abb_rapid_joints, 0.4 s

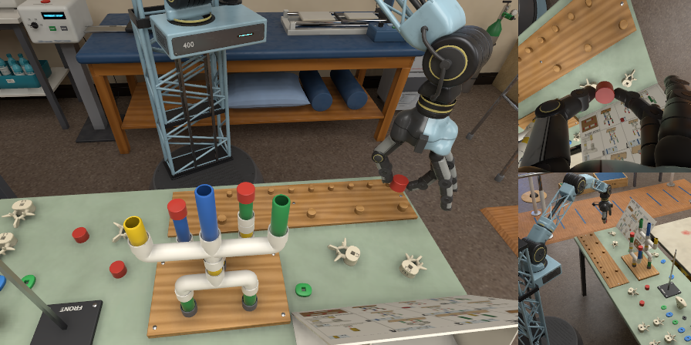R joints -8 54 7 70 -7 56 -18, 881 172 941, 1 -1 -100, 83 56 1, 28, tips 0 -27 175, 30 105 171, 0 25 178, -30 97 176. Torso joints 536. Base. Camera 1156 -356 1421, -63 37 -69, 49 87 2
MoveAbsJ [-8.2,53.8,7.0,69.9,-7.4,56.0,-17.8], vmax, fine, tool0;
g_MoveTo 28.3;
Set_thumb [0.0,-26.7,175.4];
Set_index [30.3,105.4,171.4];
Set_middle [0.0,24.9,177.6];
Set_ring [-30.3,97.4,175.6];
Set_torso [535.6];
Set_base [0.0,0.0,0.0];

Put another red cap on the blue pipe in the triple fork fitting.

MoveAbsJ [-5.6,47.7,3.6,71.5,-3.5,60.7,-7.6], vmax, fine, tool0;
g_MoveTo 13.9;
Set_thumb [0.0,-17.0,172.3];
Set_index [30.3,96.6,175.6];
Set_middle [0.0,10.0,172.5];
Set_ring [-30.3,95.8,175.8];
Set_base [0.2,0.0,0.0];
